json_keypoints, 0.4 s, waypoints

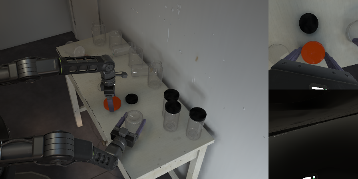R 727 -129 54, 81 59 0, -59 81 0, 86. L 689 52 22, 4 -2 -100, -48 -88 0, 93. Camera 315 -895 1087, 34 64 -69, 88 -47 0
{"right": {"points": [629.8, -200.2, 54.2, 757.8, -172.0, 54.1, 695.4, -86.7, 54.1]}, "left": {"points": [683.4, 54.4, 141.7, 661.7, 2.5, 21.7, 716.0, 101.1, 22.0]}}

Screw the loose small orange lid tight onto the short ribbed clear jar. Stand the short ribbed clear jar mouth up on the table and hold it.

{"right": {"points": [618.7, -185.5, 86.9, 744.0, -154.6, 69.2, 689.1, -77.4, 104.5]}, "left": {"points": [653.4, 87.3, 211.8, 632.8, 37.3, 91.7, 685.0, 132.1, 92.1]}}
